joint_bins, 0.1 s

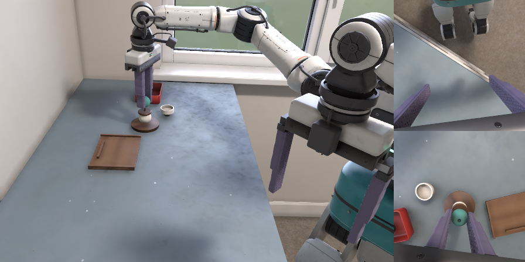R joints 40 113 -46 73 -73 92 -148, 235 -708 88, 0 0 -100, 90 44 0, 33. L joints 117 -1 -82 80 -64 101 -95, 365 -74 193, 0 0 -100, 0 100 0, 128. Torso joints 215. Base. Camera 782 78 555, -61 -61 -51, -73 68 6

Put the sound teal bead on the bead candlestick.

128 128 126 129 128 127 128 0 128 128 128 128 128 128 128 255 128 128 128 128
